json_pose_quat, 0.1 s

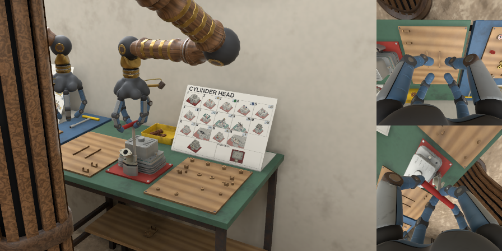R 414 208 216, -1 1 -100, -98 -21 1, 103, tips 0 -61 178, 14 0 178, 0 62 178, -13 0 178. L 309 525 189, 0 0 -100, -91 42 0, 46, tips 0 33 179, 33 0 179, 0 -33 179, -33 0 179. Base. Camera -441 -1088 807, 61 70 -36, 75 -66 0
{"right": {"position": [0.414, 0.208, 0.216], "rotation": [0.000, -0.777, 0.630, 0.004], "gripper": 0.103, "thumb": [0.000, -0.061, 0.178], "index": [0.014, 0.000, 0.178], "middle": [0.000, 0.062, 0.178], "ring": [-0.013, 0.000, 0.178]}, "left": {"position": [0.309, 0.525, 0.189], "rotation": [0.002, 0.540, -0.842, 0.000], "gripper": 0.046, "thumb": [0.000, 0.033, 0.179], "index": [0.033, 0.000, 0.179], "middle": [0.000, -0.033, 0.179], "ring": [-0.033, 0.000, 0.179]}, "base": [0.000, 0.000, 0.000]}

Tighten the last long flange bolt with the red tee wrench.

{"right": {"position": [0.415, 0.208, 0.216], "rotation": [0.000, -0.615, 0.789, 0.004], "gripper": 0.088, "thumb": [0.001, -0.031, 0.169], "index": [-0.020, -0.001, 0.152], "middle": [0.001, 0.020, 0.165], "ring": [0.018, 0.000, 0.155]}}
